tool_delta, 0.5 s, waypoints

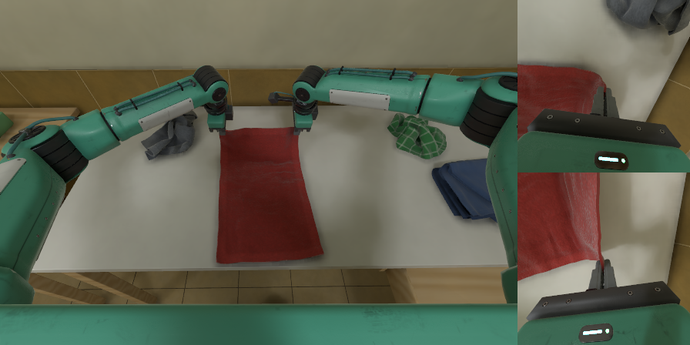R 130 520 593, -1 97 26, -1 -26 97, 3. L -124 518 590, 0 97 26, 1 -26 97, 3. Base. Head 0 52. Camera 1437, 0 79 62, 100 0 0

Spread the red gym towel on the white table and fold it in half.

R496458453496500499501 L497456453496499502501 B500500500
